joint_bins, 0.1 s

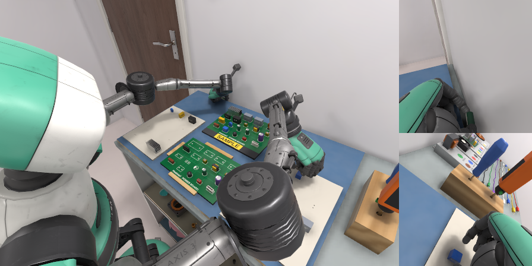R joints 119 3 -111 55 79 -99 119, 668 -81 59, 0 -1 -100, 34 -94 0, 21, tips 15 21 124, 15 71 125, 7 44 74, -10 40 66, -21 39 59. L joints 105 38 -102 53 49 -83 144, 728 462 14, 48 19 -86, 35 -94 -1, 8, tips 16 -31 123, 16 -64 125, 7 -44 68, -10 -41 61, -21 -40 55. Torso joints 127. Base. Camera 271 -308 551, 28 71 -64, 89 -44 -10

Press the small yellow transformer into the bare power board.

128 128 128 128 128 128 128 57 128 128 128 128 128 128 128 128 128 128 128 128 128 128 128 129 129 128 130 128 127 128 16 128 128 128 128 128 128 128 128 128 128 128 128 128 128 128 128 128 128 128
